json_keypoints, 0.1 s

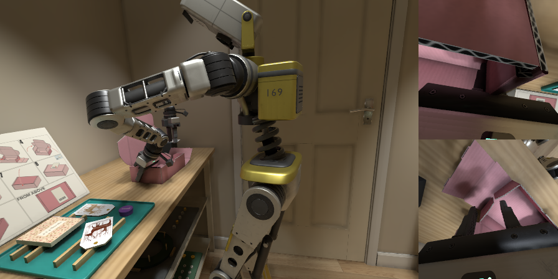R 503 -109 930, -1 0 -100, -93 37 1, 47. L 479 150 822, 54 12 -84, -22 97 -1, 9. Base. Camera -211 703 1141, 50 -84 -20, -86 -50 -6
{"right": {"points": [503.8, -109.6, 1049.5, 533.8, -121.4, 929.2, 471.8, -96.7, 929.8]}, "left": {"points": [414.3, 135.9, 922.2, 475.2, 164.2, 821.7, 481.8, 135.8, 821.9]}, "base": [0.0, 0.0, 0.000]}

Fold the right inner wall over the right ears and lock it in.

{"right": {"points": [504.4, -109.0, 1048.4, 534.2, -120.6, 928.0, 472.2, -95.9, 928.8]}, "left": {"points": [411.9, 136.0, 914.1, 475.6, 164.7, 815.6, 481.8, 138.0, 815.6]}, "base": [0.0, -0.1, 0.000]}
